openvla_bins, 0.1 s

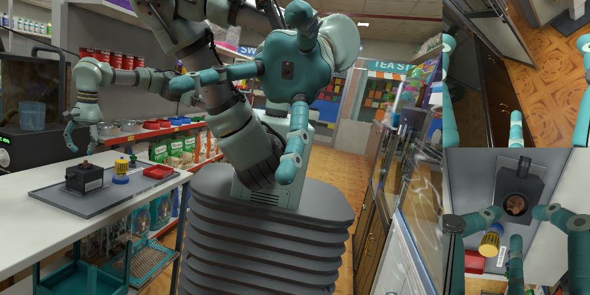R -435 3 947, -14 96 23, -76 -26 60, 41, tips 0 -28 147, 26 15 147, -25 14 147. L 26 -47 274, -55 44 -71, -83 -24 50, 142, tips 0 82 147, 71 -41 147, -71 -41 147. Base. Camera 433, 14 -96 -23

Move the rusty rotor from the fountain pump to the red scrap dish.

127 134 129 128 128 128 33 128 131 128 125 127 128 131 126 128 128 128 128 128 128 128 255 128 128 128 128 128 128 128 128 128 128 128 128
